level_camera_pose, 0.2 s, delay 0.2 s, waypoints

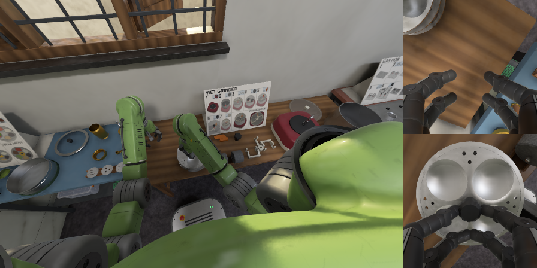R -60 658 295, 0 100 0, 73 0 -68, 24, tips 19 -20 145, 18 21 146, -18 5 141, -18 -5 141. L -263 625 350, 1 100 0, -80 0 -60, 37, tips 18 26 146, 18 -27 147, -18 -27 147, -18 27 147. Base. Camera 786, 0 85 53, 100 0 0
R485665324500600500573500432024t500500500i500500500m500500500r500500500 L434656337501600500420500440037t500500500i500500500m500500500r500500500 B500500500

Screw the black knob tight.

R483665328499600500489500401010t500530485i500457476m500475485r500524485 L434656337500600500420500440038r500498500
